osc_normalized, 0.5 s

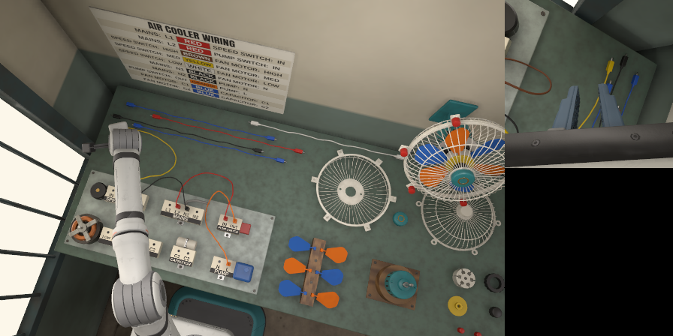R 639 357 155, 21 43 -88, 82 41 40, 22. Base. Camera 359 -116 1255, 26 6 -96, 24 -97 0

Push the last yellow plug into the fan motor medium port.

[0.363, 0.082, -0.141, 0.421, 0.293, -0.223, 0.60, 0.000, 0.000, 0.000]
